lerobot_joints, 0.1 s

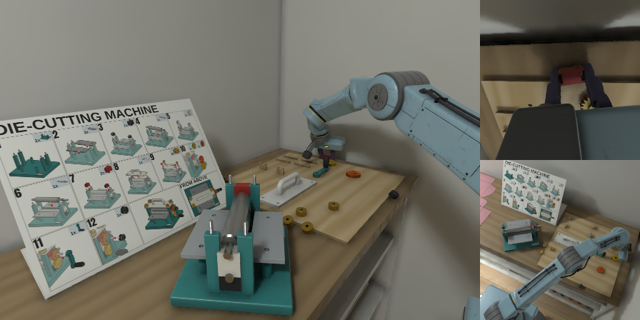R joints 33 60 -1 51 -42 61 45, 647 -468 18, 7 -47 -88, -99 -15 0, 31. Torso joints 453. Base. Camera 227 464 336, 64 -70 -32, -75 -66 -3
{"j1.pos": 33.0, "j2.pos": 60.5, "j3.pos": -1.0, "j4.pos": 51.2, "j5.pos": -42.0, "j6.pos": 60.7, "j7.pos": 44.9, "grip.pos": 43, "t1.pos": 453.4, "forward.pos": 0.0, "left.pos": 0.0, "turn_left.pos": 0.0}

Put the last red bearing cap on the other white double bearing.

{"j1.pos": 33.0, "j2.pos": 60.5, "j3.pos": -1.0, "j4.pos": 51.1, "j5.pos": -42.0, "j6.pos": 60.8, "j7.pos": 44.9, "grip.pos": 32, "t1.pos": 453.4, "forward.pos": 0.0, "left.pos": 0.2, "turn_left.pos": 0.0}
